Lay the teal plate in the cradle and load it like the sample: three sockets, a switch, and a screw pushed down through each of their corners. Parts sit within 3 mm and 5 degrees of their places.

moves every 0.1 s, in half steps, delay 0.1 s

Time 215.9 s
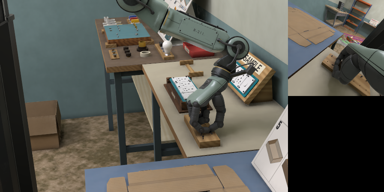C521 R540649562508597477406500467000t522546629i525565631m508553583r486549574e488553599

R500486500
R497484501
R500484500
R500488500
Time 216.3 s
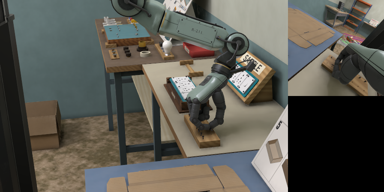C521 R539647562508597477406500467000t522546629i525565631m508553583r486550573e486555599

R500496500
hold
hold
hold
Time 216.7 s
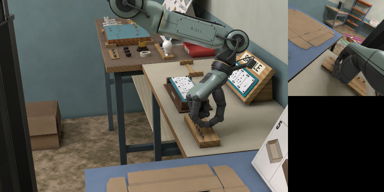C521 R540645562508597477406500467000t522546629i525565631m508553583r486550573e485556599

R500486509504484502500
R503474517509466504500
R503476526514454507500
R505482531517444511500
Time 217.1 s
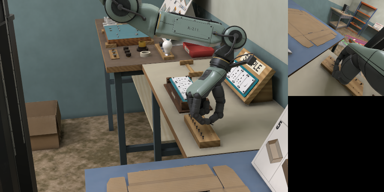C521 R540642564509598482411500455000t522546629i525565631m508553583r486550573e479560601

R506490534515436514500
R507494535514434516500
R508496537514436518500
R508496537511436519500
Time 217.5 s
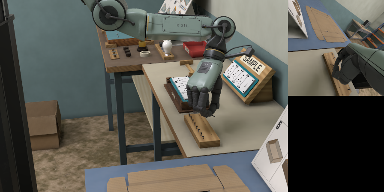C521 R541639572503600497440500420000t522546629i525565631m508553583r486550573e470566605

R508500537508436520500
R508500539506436521500
R508500539503436521500t501503498m500500499
R509500540501436521500
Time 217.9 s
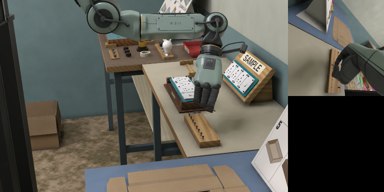C521 R542639582485599501491500400000t522546629i525565631m508553583r486550573e464569609

R508500542498436521500
R506500543495436520500
R506500543493436519500
R505502545490438520500
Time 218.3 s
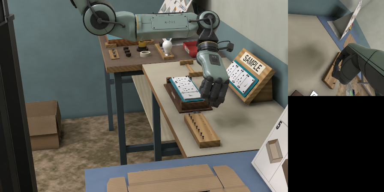C521 R543639590471595487539500408000t523547628i525565631m508553582r486550573e459571613

R505502545487438518500
R505500545486436515500
R501502543487436514500
R499504542483436512500
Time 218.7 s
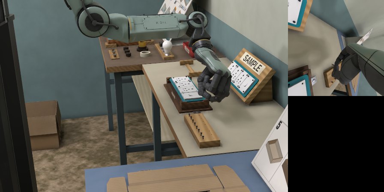C521 R544639598469589466574500432000t523547628i525565631m508553582r486550573e454573615

R499506544482436509500
R499506544481438506500
R498510541480440504500
R498514537481442502500
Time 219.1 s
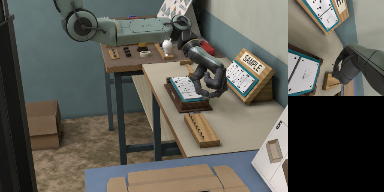C521 R545639607485580442597500475000t523547628i525565631m508553582r486550573e444576615

R497520530487452500500
R497526521489466499500
R497522514494480499500
R500510509
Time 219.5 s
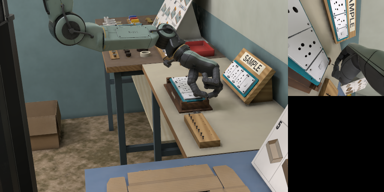C521 R545643613508572431599501512000t523547628i525565631m508553582r486550573e435578613

R499500506
R499498506
R499498506503500499500
R499498506504500500500
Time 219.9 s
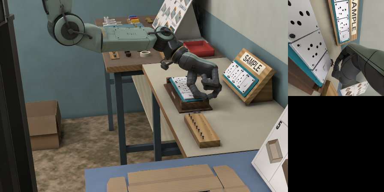C521 R546644615510572431599500514000t523547628i525565631m508553582r486550573e435578613

R498500504510500503500
R501500498519500503500t500502500
R500498496525502503500
R500498496530502503500
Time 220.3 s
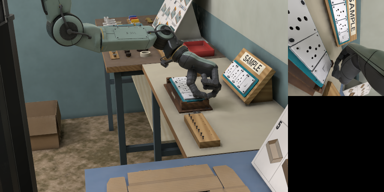C521 R545644616509577437599500514000t523548628i525564631m508552582r486550573e433578612

R501498498530500503500i501498499
R501498498525500503500
R501498498516500503500i500498499
R501500498506500501500
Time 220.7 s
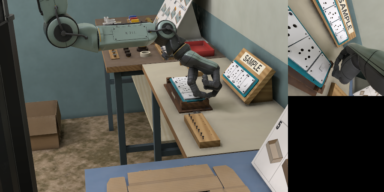C521 R545644616506589454599500514000t523548628i526564631m508552582r486550573e431579610

R500500500
hold
R500498500
R502498496
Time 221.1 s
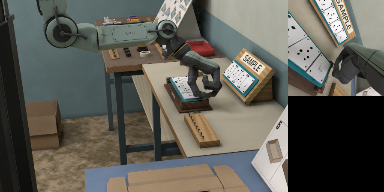C521 R545644616506590457599500514000t523548628i525564631m508552582r486550573e431579610

R500492496
R501486498
R500482500
R500482500
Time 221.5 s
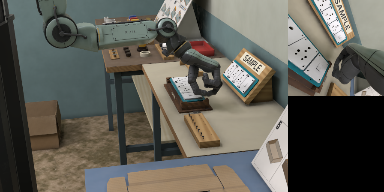C521 R546642616506590457599500514000t523548628i525564631m508552582r486550573e430579609

R500488500
hold
hold
R504502482511500501500
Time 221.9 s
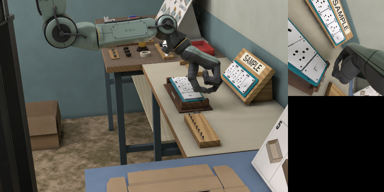C521 R545640616506590457599500514000t523548628i525564631m508552582r486550573e430579609

R509504464522500504500
R512506452529500505500
R517506448534500503500
R517508446534500503500
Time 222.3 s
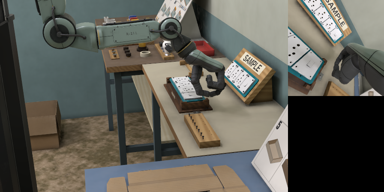C521 R547641609503596473599501514000t523548628i525564631m508552582r486550573e431579608

R515508447532500502500
R511508454530500503500
R509506462525500503500
R506502478
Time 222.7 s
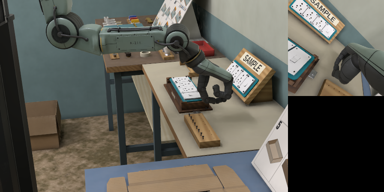C521 R550643599500600496599500514000t523548628i525564631m508552582r486550573e436578605

hold
R500498500500502500500
hold
R500500504503500499500
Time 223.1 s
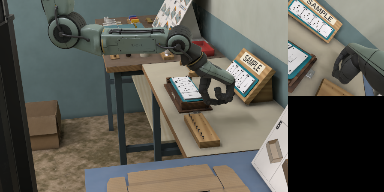C521 R551643597500600500599500513000t523548628i525564631m508552582r486550573e437578603

R497504516511500501500t500498500i500501499m500500502r500500501
R491508531519500503500t500492501i499508500r500499504
R489510546527500504500t500489501i499512500m499501504r500499506
R486510551531500504500t500491500i499510500m499501504
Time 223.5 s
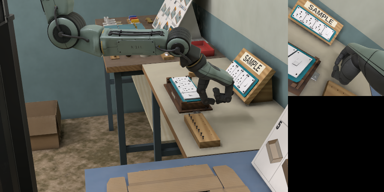C521 R549644604498599513599500514002t523541629i524571631m508553585r486549577e437578603

R488510548531500504500m500500503
R489514541528500502500m500500502
R492518530519500503500m500500502
R496520518511500501500m500500502
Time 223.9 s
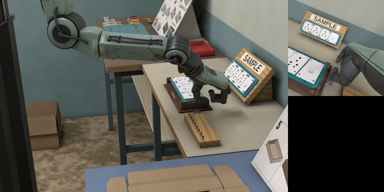C521 R547647614496595531599500513009t523537629i524576630m508553588r486549579e437578603

R497522510504500500500
R497522505502500501500
R499514502
hold
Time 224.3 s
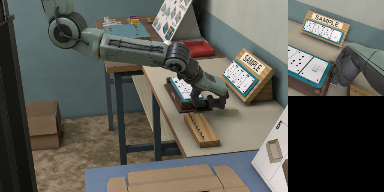C521 R546651616495594534599500514009t523536629i524576630m508553590r486549579e438578603

hold
hold
R500504500
R500508500
R500510500
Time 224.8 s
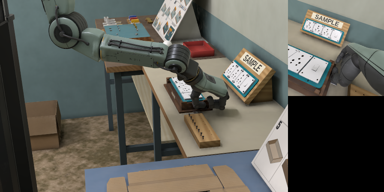C521 R546652616495594534599500514009t523536629i524576630m508553590r486549579e438578603

R500508500
R500504500
R499502502
hold
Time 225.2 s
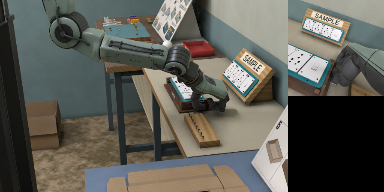C521 R547654616495594534599500514009t523536629i524576630m508553590r486549579e439577603

hold
Rt500501500i500499500
Rt500505500i500495500
hold
Ri501495500
Ri501495500
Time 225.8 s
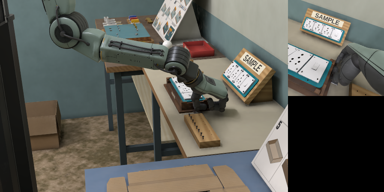C521 R546654616495594534599500514003t523541629i524572630m508553590r486549579e439577603

Rt500501500i501495500
Rt499503500i500495500
Rt500498500i500495500
Rt500500499i500498500
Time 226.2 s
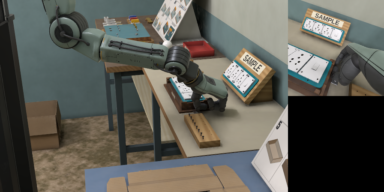C521 R546654616495594534599500514000t522542629i525566630m508553590r486549579e439577603

Rt500503499i500499499m500500498r500500499
Rm500500496r500500497
Rr500500496
Rm500500497
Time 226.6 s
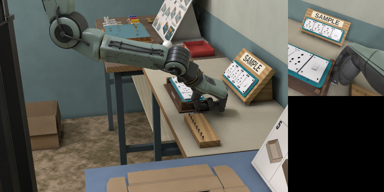C521 R546654616495594534599500514000t522543628i525564630m508553588r486549578e439577603

Rr500501498
R500496496m500500498
R501494494i500499501
R502490492i500499500
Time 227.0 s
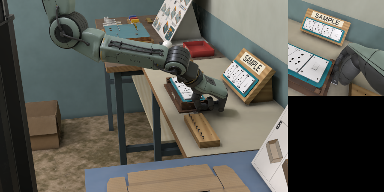C521 R546653616495594534599500514000t522544628i525564630m508553584r486549575e439578603

R503488490t500501500i500499500
R502488487
R502488487i500499500
R502492492t500501500
